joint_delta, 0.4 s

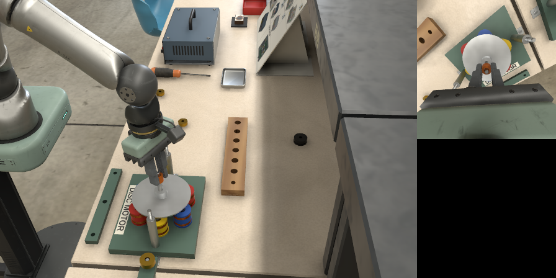R joints 52 32 32 94 -20 55 16, 527 -274 129, 8 -5 -100, -50 -86 0, 18. Torso joints 525. Camera 726 -932 782, -10 76 -64, 99 10 -4

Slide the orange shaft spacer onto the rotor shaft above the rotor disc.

R497506495507496487503483
